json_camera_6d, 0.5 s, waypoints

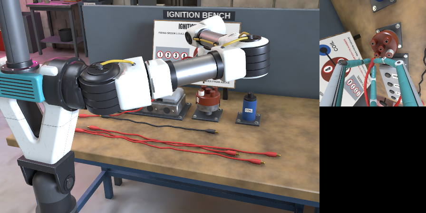R 193 -131 1453, 1 52 85, -89 40 -24, 12, tips 0 -13 197, 9 3 197, -10 9 198. Base. Camera 699, -4 -90 -43
{"arm": {"position": [0.193, -0.131, 1.453], "rotation": [0.464, 0.755, -0.464, -0.886, 0.399, -0.236], "gripper": 0.012, "thumb": [0.000, -0.013, 0.197], "index": [0.009, 0.003, 0.197], "middle": [-0.010, 0.009, 0.198]}, "base": [0.000, 0.000, 0.000]}

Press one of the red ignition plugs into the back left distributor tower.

{"arm": {"position": [0.192, -0.131, 1.453], "rotation": [0.463, 0.755, -0.464, -0.886, 0.399, -0.236], "gripper": 0.000, "thumb": [0.000, -0.005, 0.195], "index": [0.001, 0.000, 0.194], "middle": [0.000, 0.000, 0.193]}, "base": [0.000, -0.001, 0.000]}
